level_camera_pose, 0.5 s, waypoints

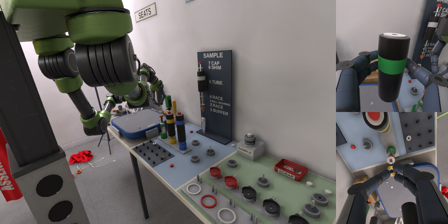R -102 353 1156, 0 100 -1, -91 0 -41, 5, tips 0 -12 145, 12 10 147, -12 11 147. L -201 304 1270, 93 0 37, 37 0 -93, 41, tips 0 29 145, 12 -29 146, -12 -29 146. Base. Camera 624, -4 34 94, 99 12 0
R474588539500600499409500459005t500500500i500500500m500500500 L450576567593500537537500407041t500500500i500500500m500500500 B500500500

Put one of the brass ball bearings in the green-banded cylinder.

R475589539500600500409500459000t500510495i500491496m500490496 L450576567593500537537500407027t500462484i500534485m500533486
